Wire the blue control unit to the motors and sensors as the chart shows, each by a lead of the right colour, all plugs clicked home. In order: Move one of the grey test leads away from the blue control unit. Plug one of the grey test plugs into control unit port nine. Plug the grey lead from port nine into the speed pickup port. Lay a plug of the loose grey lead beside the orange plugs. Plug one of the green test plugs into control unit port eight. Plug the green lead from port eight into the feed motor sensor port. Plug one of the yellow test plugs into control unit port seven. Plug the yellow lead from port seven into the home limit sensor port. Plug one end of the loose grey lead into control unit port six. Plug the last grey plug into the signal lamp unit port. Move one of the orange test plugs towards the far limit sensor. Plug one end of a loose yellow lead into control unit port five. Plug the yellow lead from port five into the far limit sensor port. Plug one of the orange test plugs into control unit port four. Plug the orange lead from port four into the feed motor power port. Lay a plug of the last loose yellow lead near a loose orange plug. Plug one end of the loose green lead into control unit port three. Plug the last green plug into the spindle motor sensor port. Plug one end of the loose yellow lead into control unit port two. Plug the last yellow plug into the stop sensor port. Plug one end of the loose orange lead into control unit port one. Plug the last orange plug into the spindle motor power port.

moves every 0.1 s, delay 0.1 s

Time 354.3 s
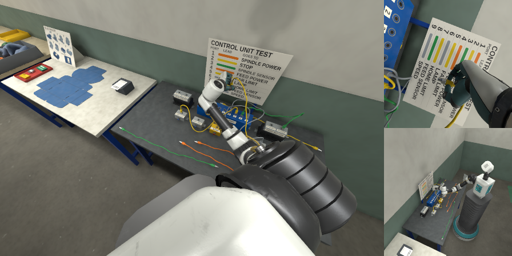C556 R560611401589538527471501596003t516534606i518559608m506546562r490543555l478542550e558619299 E467555

hold
hold
hold
hold
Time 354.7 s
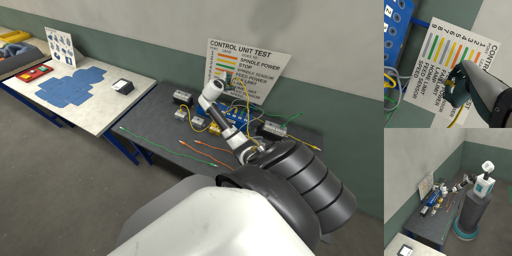C556 R560612401589538527471501596003t516534606i518559608m506546562r490543555l478542550e557619300 E467555

hold
hold
R501511498
R502527498
R502539498
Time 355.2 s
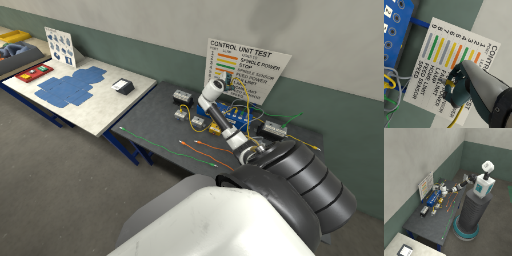C556 R560615401589538527471501596003t516534606i518559608m506546562r490543555l478542550e557620298 E467555

R501544498
R500546498
R500544498
R500540498
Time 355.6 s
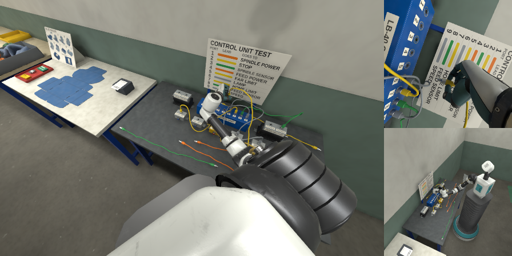C556 R560634401589537527471501596003t516534606i518559608m506546562r490543555l478542550e555623293 E467555

R500533499
R499525499
R499517499
R499507499
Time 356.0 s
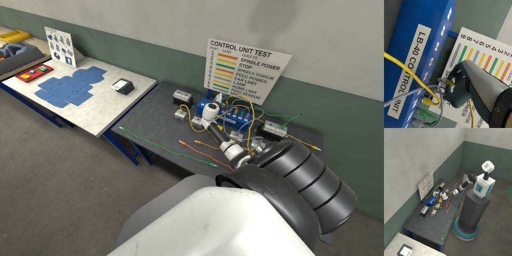C556 R560648401589538527471501596003t516534606i518559608m506546562r490543555l478542550e553624291 E467555

hold
hold
hold
hold
R500501500502500501500
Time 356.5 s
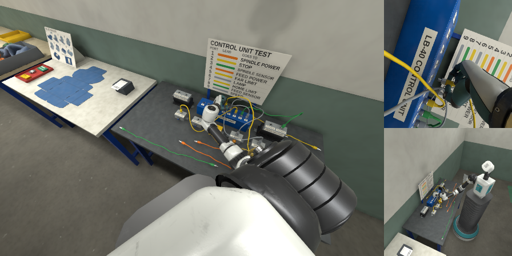C556 R560649401589538527471501596003t516534606i518559608m506546562r490543555l478542550e553624291 E467555

R500505500505500502500
R500506500505500501500
R500505500503500501500
R500503500502500501500
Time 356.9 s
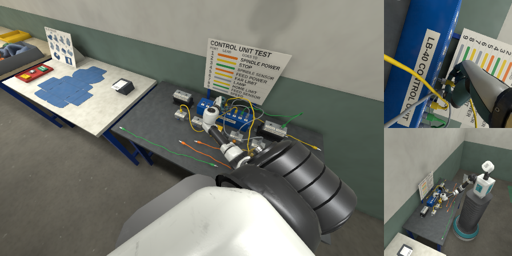C556 R561652401588538529471495596003t516534606i518559608m506546562r490543555l478542550e553624291 E467555

R499503499
R499503499
R499502499t503512495
hold
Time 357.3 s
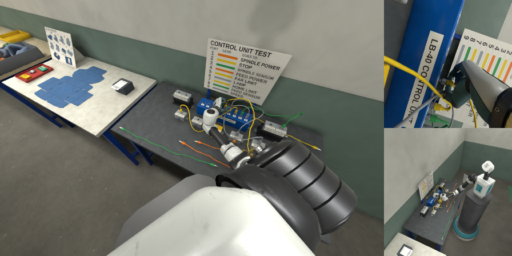C556 R561653402588538529471494595003t515534605i518559608m506546562r490543555l478542550e553624291 E467555

R500500499
Rt504514493i503485491
Rt504516491i504483489
Rt504519490i504481488
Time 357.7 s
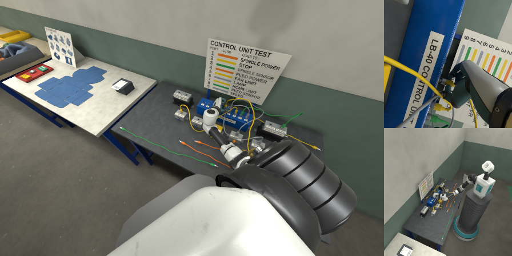C556 R561654402588538529471494595003t516534605i518558608m506546562r490543555l478542550e553624291 E467555

Rt505522487i505478485
R499501499502500499500t505524485i505477483
R499503499503500499500
R500505498503500500500i505477483
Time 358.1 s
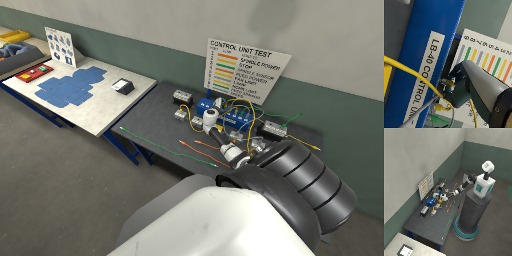C556 R560654402588537530471492595002t515535605i519558608m506546562r490543555l478542550e553624291 E467555

R500507498502500501500
R500510498502500501500
R500512498502500501500
R501514498502500501500
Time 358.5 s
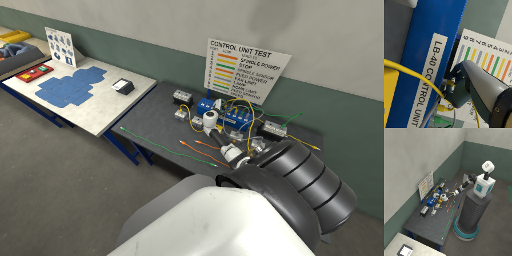C556 R561656402587536532471488595002t513535605i518558608m506546562r490543555l478542550e553624291 E467555

R501514498502500501500
R501514498
R501512498
R501508498497500500500
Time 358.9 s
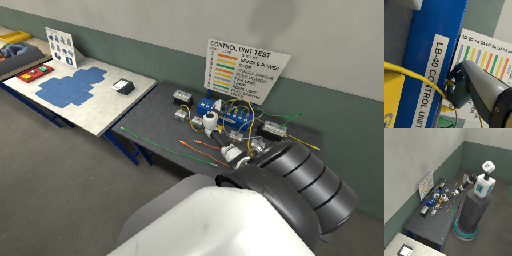C555 R561657403587536533471484594001t511536605i518559608m506546562r490543555l478542550e553624292 E467555

R501505499496500499500
R500501499495500498500
R500499499496500498500
R500498499497501498500
